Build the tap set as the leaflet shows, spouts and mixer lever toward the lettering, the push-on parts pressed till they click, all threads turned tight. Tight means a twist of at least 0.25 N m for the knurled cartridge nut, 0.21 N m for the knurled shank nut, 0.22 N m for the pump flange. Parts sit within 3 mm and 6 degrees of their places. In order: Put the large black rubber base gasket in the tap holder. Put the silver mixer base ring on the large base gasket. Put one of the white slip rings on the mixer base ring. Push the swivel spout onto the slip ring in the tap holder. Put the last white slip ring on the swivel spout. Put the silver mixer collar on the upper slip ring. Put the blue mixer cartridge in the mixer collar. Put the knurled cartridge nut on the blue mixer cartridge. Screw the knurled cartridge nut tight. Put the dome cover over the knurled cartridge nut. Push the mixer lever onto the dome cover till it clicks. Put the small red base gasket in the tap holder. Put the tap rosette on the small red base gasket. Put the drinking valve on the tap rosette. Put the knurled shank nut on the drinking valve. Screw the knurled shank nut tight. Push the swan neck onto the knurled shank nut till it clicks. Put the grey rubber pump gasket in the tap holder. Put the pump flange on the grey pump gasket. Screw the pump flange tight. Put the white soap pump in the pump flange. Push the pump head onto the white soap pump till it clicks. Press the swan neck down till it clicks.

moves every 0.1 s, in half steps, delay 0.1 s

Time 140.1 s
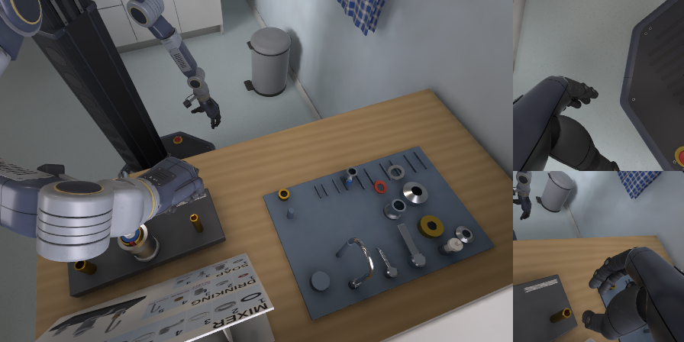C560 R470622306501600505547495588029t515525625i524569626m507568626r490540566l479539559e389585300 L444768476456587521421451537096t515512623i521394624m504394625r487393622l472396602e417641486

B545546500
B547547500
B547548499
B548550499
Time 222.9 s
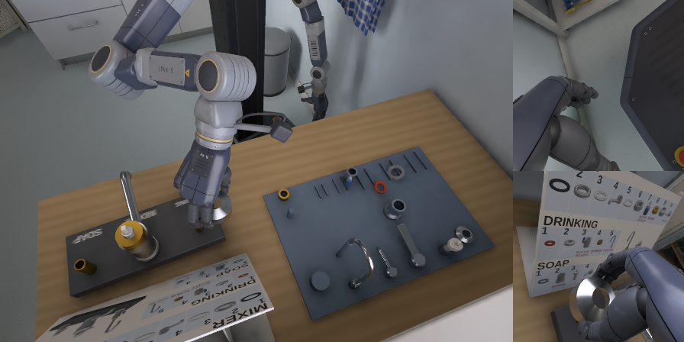C560 R474626301500600500450500413054t515513625i524581625m506582625r490543555l478542551e429604368 L563768485472587540450451572096t515512623i521394624m504394625r487393622l472396602e545641508

R381470475500538500500e469480513
R381470475500538502500e473478511
R385474477500538502500e477478508
R402502481500532500500e483492512
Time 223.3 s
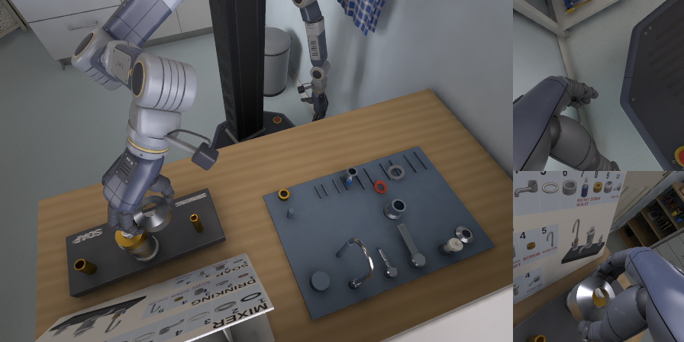C560 R447620295500600501427501431054t515513625i524581625m506582625r490543555l478542551e423599371 L563768485472587540450451572096t515512623i521394624m504394625r487393622l472396602e545641508

R424534487498524500500e490512517
R459550494498514502500e498522516
R488550499e501524514
R500530504
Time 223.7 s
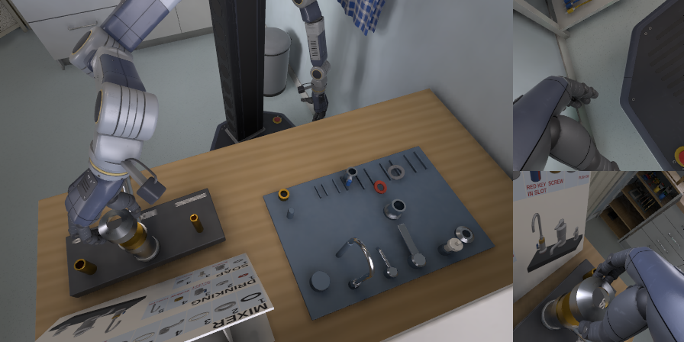C560 R437630293500600500420500441054t515513625i524581625m506582625r490543555l478542551e422603374 L563768485472587540450451572096t515512623i521394624m504394625r487393622l472396602e545641508

R502508504
hold
hold
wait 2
R502496504t502530493m501485497
